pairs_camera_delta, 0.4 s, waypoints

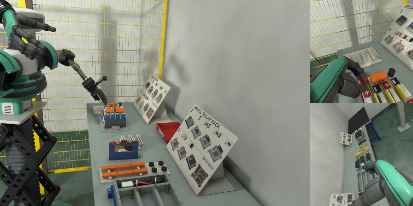R -323 -194 727, 88 32 35, 4 69 -72, 96, tips 15 -12 123, 21 106 124, 4 106 125, -13 107 122, -28 104 102. L -339 -7 1659, 41 80 43, 28 34 -90, 13, tips 15 -34 124, 23 -62 125, 6 -61 124, -10 -43 56, -22 -42 51. Base. Camera 700, 7 -94 -33

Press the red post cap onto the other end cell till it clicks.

L: position x=+0 y=+8 z=+3 grip=-13 thumb thumb_x=+1 thumb_y=-9 thumb_z=-2 index index_x=-1 index_y=+6 index_z=-2 middle middle_x=+0 middle_y=+4 middle_z=-2 ring ring_x=+0 ring_y=+0 ring_z=+0 little little_x=+1 little_y=+0 little_z=+1 | base forward=+0 left=+0 turn_left=+0.0
